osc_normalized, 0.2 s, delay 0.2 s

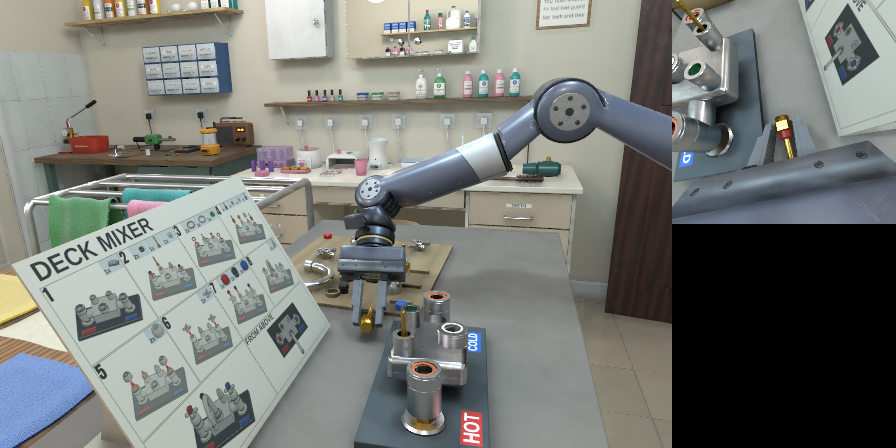R 685 207 35, -8 68 -73, 99 12 0, 26. Base. Camera 473 920 416, 33 -90 -28, -94 -33 -4

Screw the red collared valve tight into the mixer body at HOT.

[0.028, -0.108, 0.010, -0.361, -0.077, 0.098, 1.00, 0.000, 0.000, 0.000]
